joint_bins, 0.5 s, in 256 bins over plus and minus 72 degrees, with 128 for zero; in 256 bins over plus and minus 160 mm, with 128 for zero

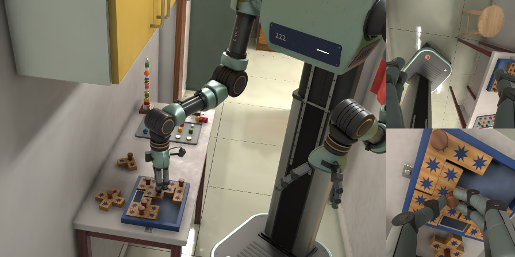R joints 3 1 84 3 -87 -63, 438 -236 54, 2 4 -100, 46 89 4, 10, tips 0 -14 145, 12 12 146, -12 14 146. L joints -12 9 137 -161 114 -36, 343 216 257, 15 -17 -97, 64 -73 22, 126, tips 0 75 145, 12 -74 147, -12 -74 147. Torso joints 789. Base. Camera 1161 544 961, -63 -56 -54, -70 72 6

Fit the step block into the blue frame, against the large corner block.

128 128 128 128 128 128 50 128 118 129 128 138 129 128 138 129 128 128 128 128 128 128 255 128 128 128 128 128 128 128 128 128 128 128 128 128
